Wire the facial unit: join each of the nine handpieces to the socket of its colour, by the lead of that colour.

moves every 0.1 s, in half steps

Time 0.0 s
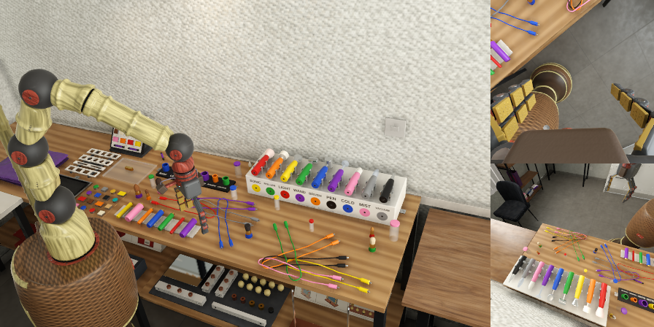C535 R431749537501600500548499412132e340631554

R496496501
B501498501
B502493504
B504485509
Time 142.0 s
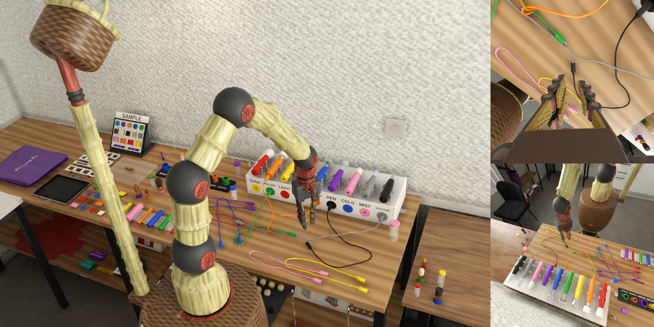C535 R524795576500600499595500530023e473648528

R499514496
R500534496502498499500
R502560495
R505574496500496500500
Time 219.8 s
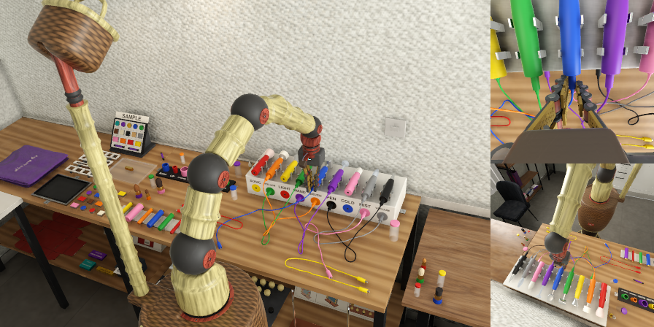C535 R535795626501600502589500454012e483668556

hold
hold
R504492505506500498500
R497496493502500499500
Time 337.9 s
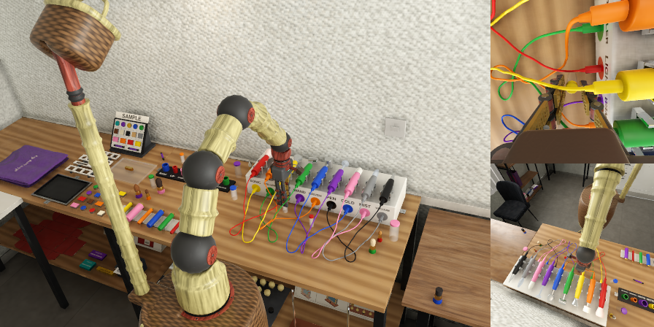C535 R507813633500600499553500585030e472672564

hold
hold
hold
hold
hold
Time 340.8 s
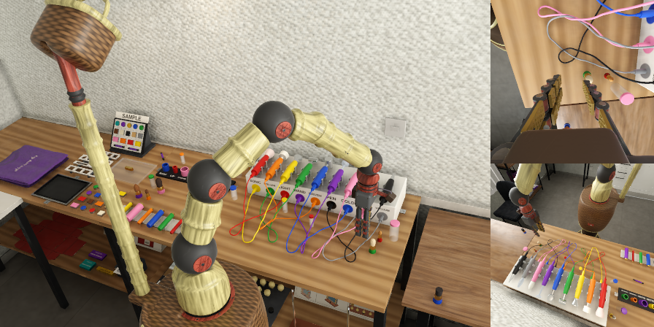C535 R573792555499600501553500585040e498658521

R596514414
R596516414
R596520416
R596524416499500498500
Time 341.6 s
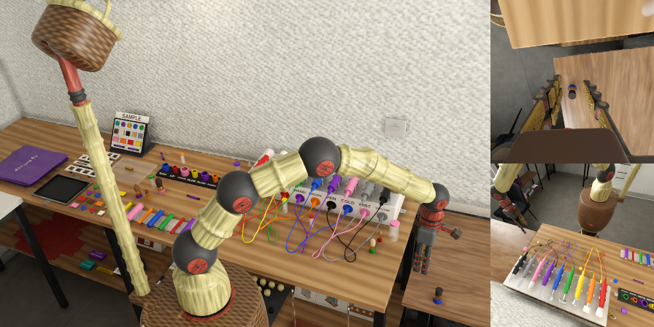C535 R613805521498600501553500585040e524679506

R562540450
R541528467
R520512484
R504502494
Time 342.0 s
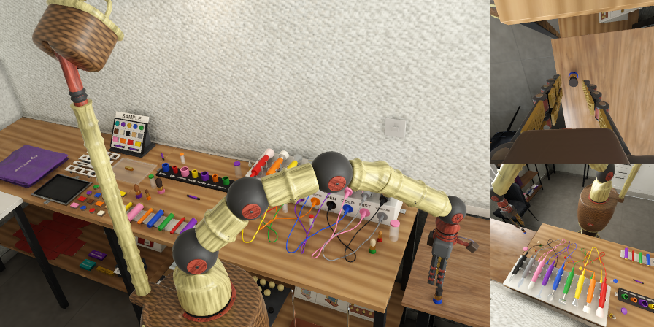C535 R621811515499600500553500585040e531689503

hold
hold
hold
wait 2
R496496501
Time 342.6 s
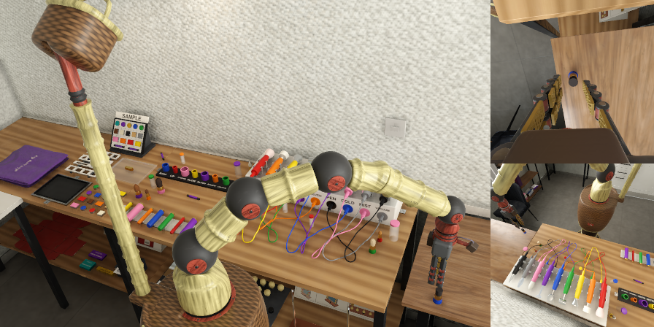C535 R621811515500600500553500585040e531689503

hold
hold
hold
R506516493
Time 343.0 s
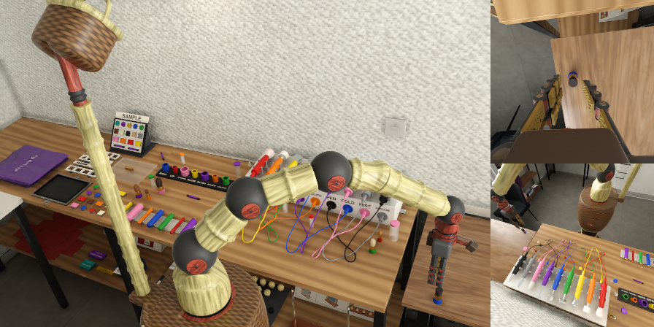C535 R621811515500600500553500585040e531689503

R515538490
R515562488
R510572494
R501570497
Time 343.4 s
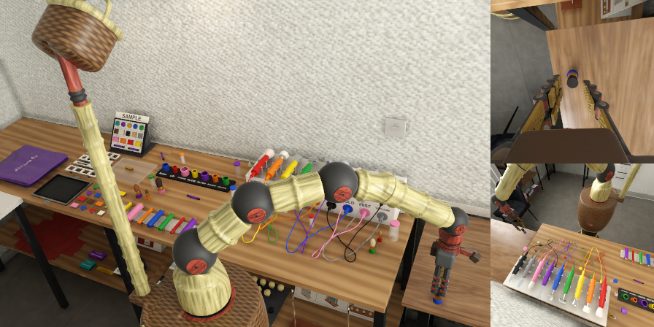C535 R624823513499600500553500585040e535699503

R496556500
R496538500
R496528500
hold
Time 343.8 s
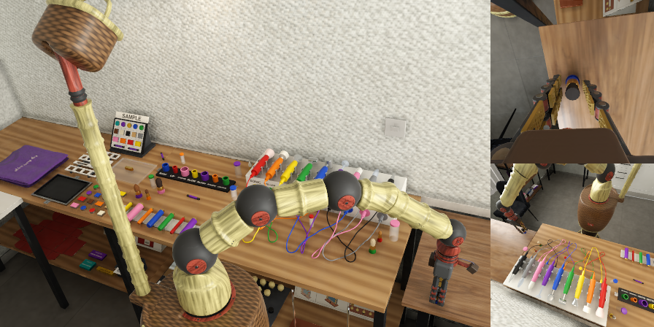C535 R624833513499600500553500585040e537705503

R497502499
hold
R496496500500500500481
hold
hold
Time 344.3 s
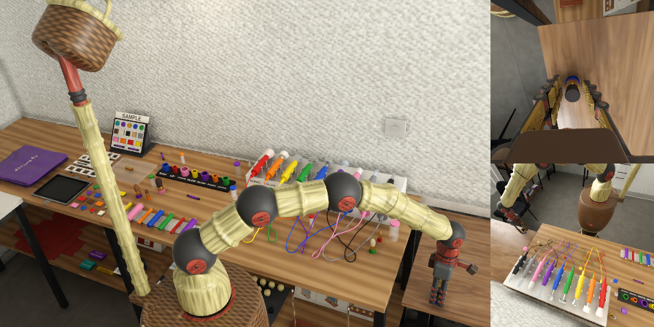C535 R624834513499600500553500585039e538706503

hold
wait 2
R497496499
hold
hold
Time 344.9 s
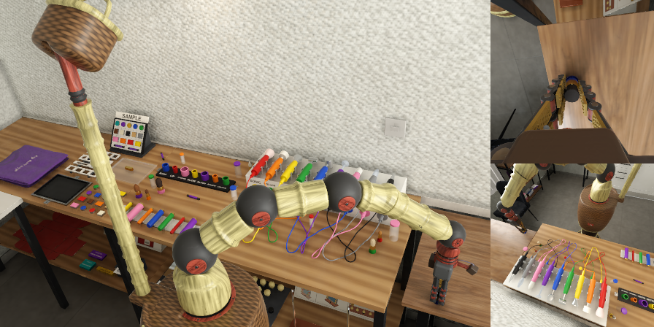C535 R624834513499600500553500585023e538706503

R497474499
R497446499
R500408500
R492386501
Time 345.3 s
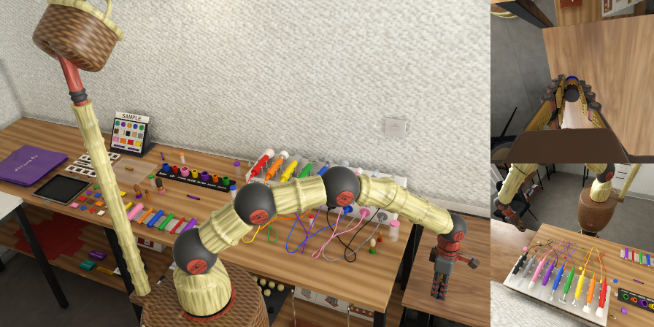C535 R624825513500600500553500585023e535699503

R472378511
R445392525
R412428540
R391464550
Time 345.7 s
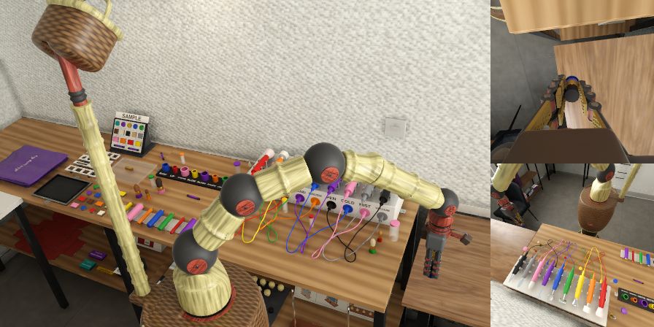C535 R614804518500600500553500585023e525679504

R380490556
R381496558
R381498558
R381496558
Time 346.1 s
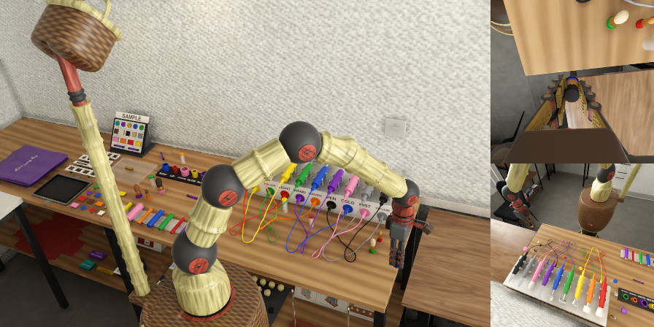C535 R589803530500600500553500585023e511667510

R382496560
R380496561
R380496561
R382496560
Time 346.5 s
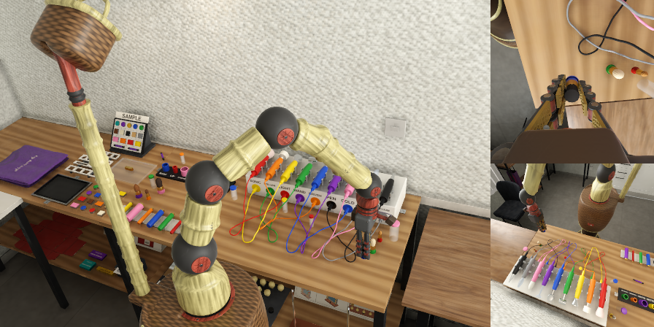C535 R565803543500600500553500585023e498658516

R382498562
R382498562
R382496562
R382496562
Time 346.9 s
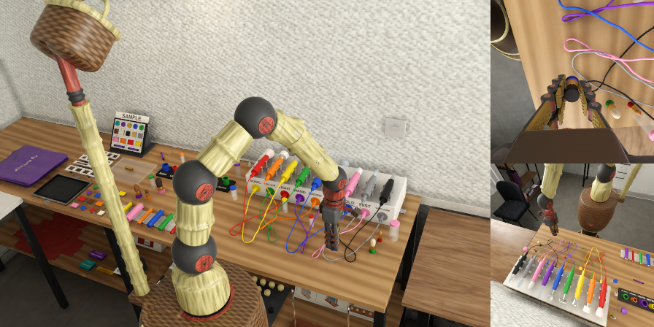C535 R541803557500600500553500585023e485653522

R382496562
R382496562
R382498562
R383498564
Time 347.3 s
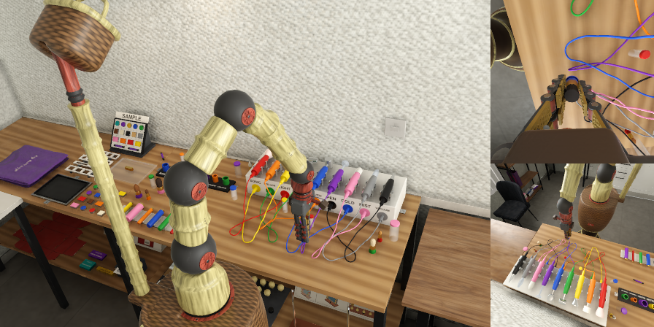C535 R516803570500600500553500585023e472649527

R385498563501500502500
R386496565
R386498567
R390496570
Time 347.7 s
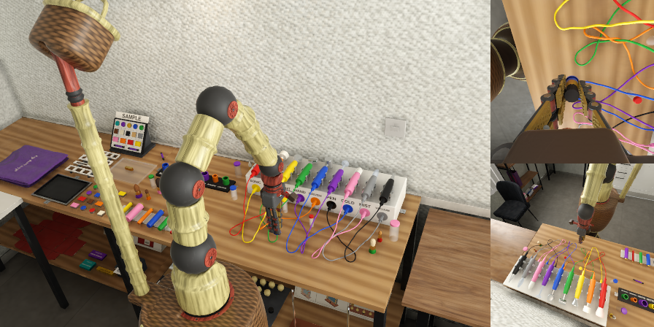C535 R492803584501600500553500585023e461648533

R391498574
R397504573
R417528562
R440552544
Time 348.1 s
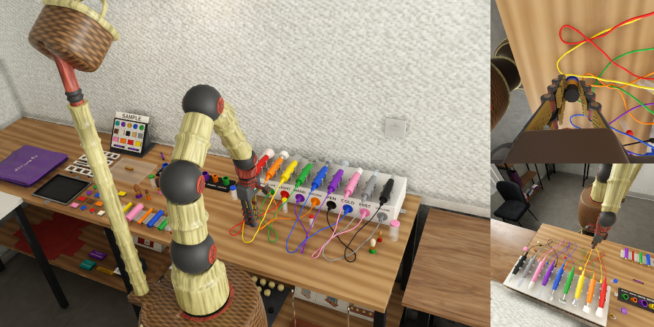C535 R472805598501600500553500585023e452651542

R466566524
R488564509
R498550501
R502534499
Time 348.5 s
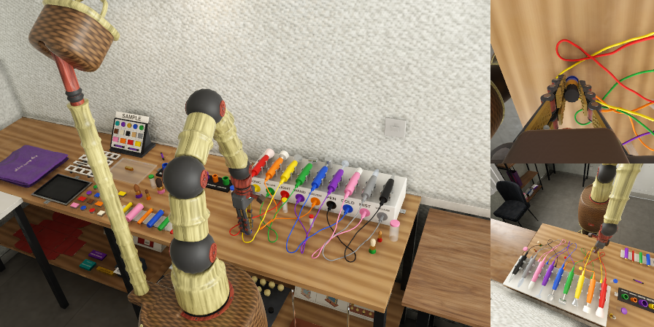C535 R467819602499600500553500585023e452659551

R501516497502500499500
hold
hold
hold
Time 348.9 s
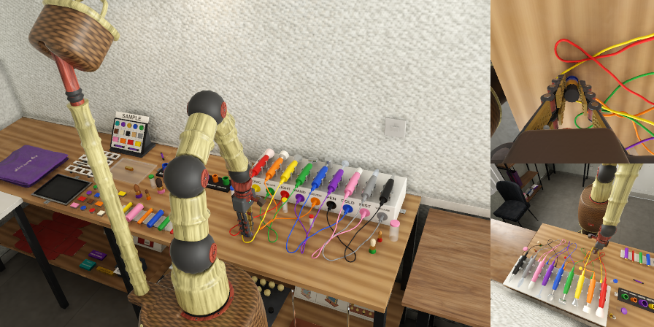C535 R467821602500600500553500585023e453660553

hold
hold
R503498497
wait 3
R501498497
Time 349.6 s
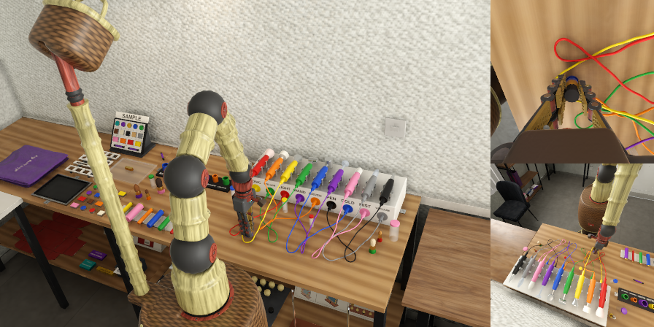C535 R467821602500600500553500585023e453661553

R501500497
R501502497
R499504498
R499504498
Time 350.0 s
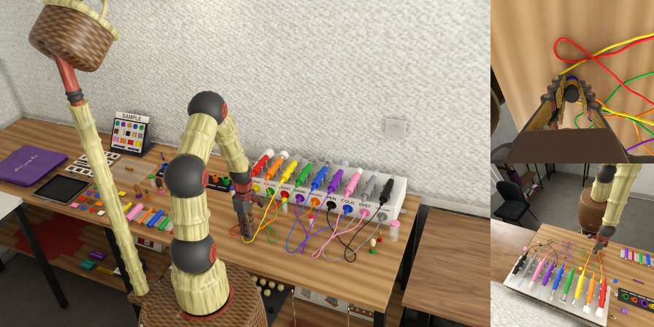C535 R467822602500600500553500585023e453661553

R501496497
R501496497
hold
hold
hold
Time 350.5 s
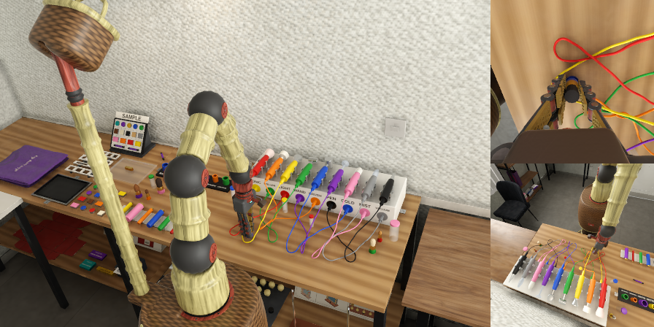C535 R468822602500600500553500585023e453661553

hold
R499496498500500500515
hold
hold
hold
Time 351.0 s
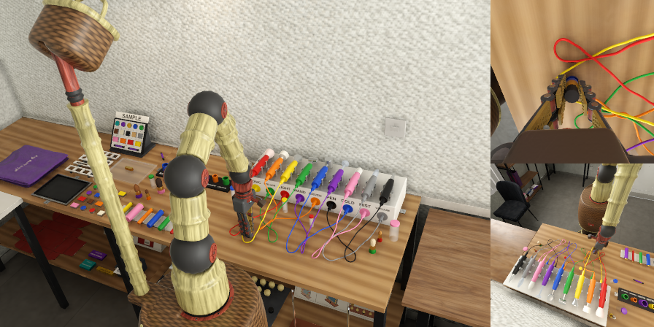C535 R467822602500600500553500585024e453661553

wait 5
R501498497
hold
hold
hold
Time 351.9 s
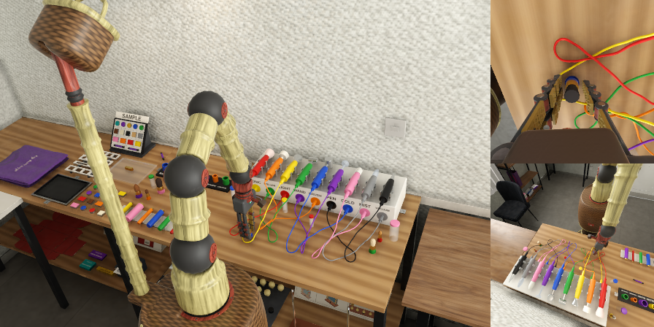C535 R467822602500600500553500585038e453661553

R501472497
R501444497
R501408497
R501384497
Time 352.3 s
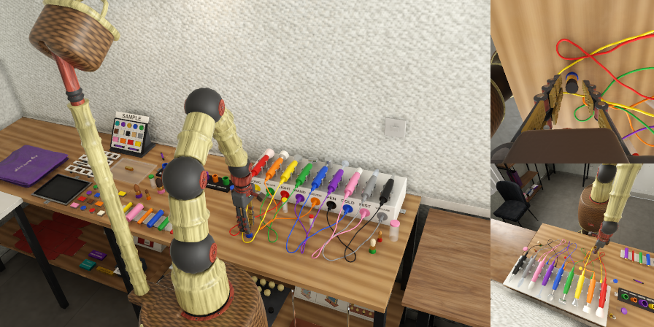C535 R467812601500600500553500585038e451655547

R508368503
R515366507498500501532
R528368513
R539370519498506501500
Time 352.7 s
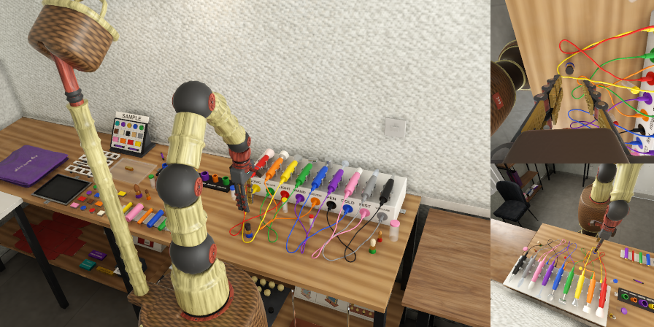C535 R470785603500600501553499585038e448642532

R548374520500528500500
R552376523500554500500
R556384524498572501500
R562396528498580501500
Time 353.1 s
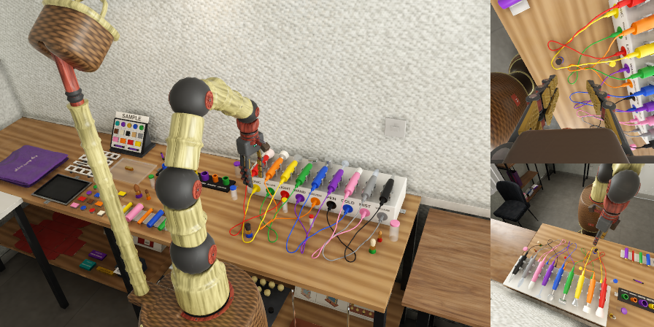C535 R481760608500600501578500563058e448636524

R575420534498582501500
R585442538497584499500
R594458543497584499500
R599462546499584498500
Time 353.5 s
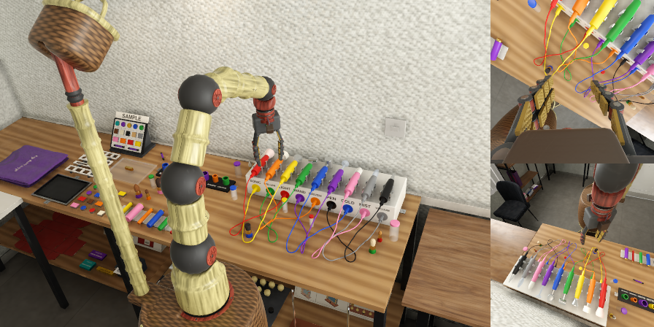C535 R497747616499600500600501508070e454638529

R605464545500580500500
R604464544501572497500
R586470536501552497500
R559478525501530497500
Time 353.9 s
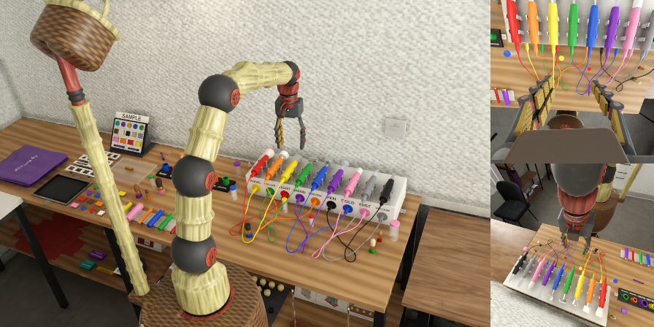C535 R518740625499600500591501459070e465643539

R530486512501514497500
hold
hold
hold
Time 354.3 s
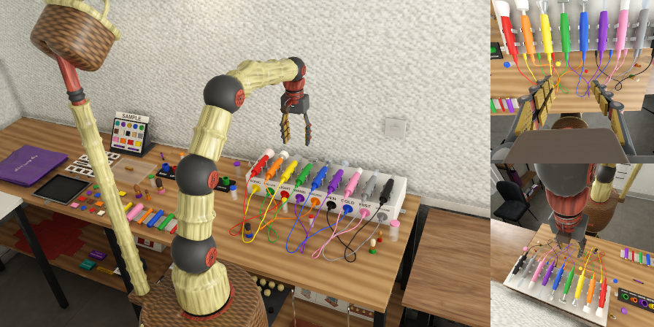C535 R522738627500600500588500453070e467645540

hold
hold
hold
R499498498
